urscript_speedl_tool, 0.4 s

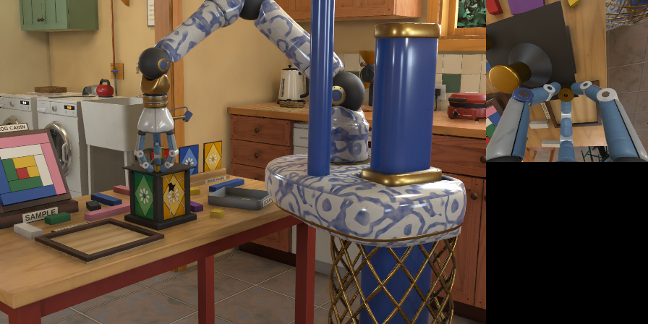R -211 280 1421, -1 99 10, 11 10 -99, 20, tips 0 -20 147, 15 7 146, -16 8 146. Base. Camera 441, 0 19 98, 100 0 0

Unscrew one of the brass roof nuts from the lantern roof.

speedl(in_tool([0.000, -0.002, 0.001, -0.01, 0.00, -2.19]), a=5)
rq_move(246)
set_thumb([0.000, 0.000, 0.000])
set_index([0.000, 0.000, 0.000])
set_middle([-0.001, 0.002, 0.001])
set_base([0.000, 0.000, 0.000])
